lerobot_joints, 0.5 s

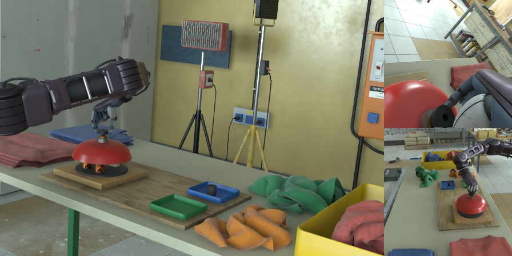R joints 104 19 -111 58 147 -80 -87, 537 -27 159, 0 -1 -100, -46 89 0, 15, tips 12 20 104, 12 57 105, 6 38 53, -8 36 47, -18 35 43. Torso joints 564. Base. Camera -644 -1061 505, 84 51 -20, 53 -84 7
{"j1.pos": 103.9, "j2.pos": 18.7, "j3.pos": -110.9, "j4.pos": 58.1, "j5.pos": 146.8, "j6.pos": -80.1, "j7.pos": -87.2, "grip.pos": 18, "thumb_x.pos": 12.0, "thumb_y.pos": 20.1, "thumb_z.pos": 103.9, "index_x.pos": 12.3, "index_y.pos": 57.1, "index_z.pos": 104.7, "middle_x.pos": 5.5, "middle_y.pos": 38.2, "middle_z.pos": 52.5, "ring_x.pos": -8.1, "ring_y.pos": 35.5, "ring_z.pos": 47.2, "little_x.pos": -18.2, "little_y.pos": 35.2, "little_z.pos": 42.5, "t1.pos": 564.2, "forward.pos": 0.0, "left.pos": 0.0, "turn_left.pos": 0.0}

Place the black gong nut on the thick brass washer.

{"j1.pos": 112.2, "j2.pos": 30.4, "j3.pos": -117.5, "j4.pos": 85.6, "j5.pos": 133.2, "j6.pos": -45.0, "j7.pos": -38.3, "grip.pos": 1, "thumb_x.pos": 13.0, "thumb_y.pos": 36.6, "thumb_z.pos": 99.2, "index_x.pos": 14.8, "index_y.pos": 40.8, "index_z.pos": 99.7, "middle_x.pos": 5.6, "middle_y.pos": 38.2, "middle_z.pos": 52.4, "ring_x.pos": -8.2, "ring_y.pos": 34.8, "ring_z.pos": 47.8, "little_x.pos": -18.0, "little_y.pos": 35.2, "little_z.pos": 42.5, "t1.pos": 563.9, "forward.pos": 0.1, "left.pos": 0.0, "turn_left.pos": 0.0}
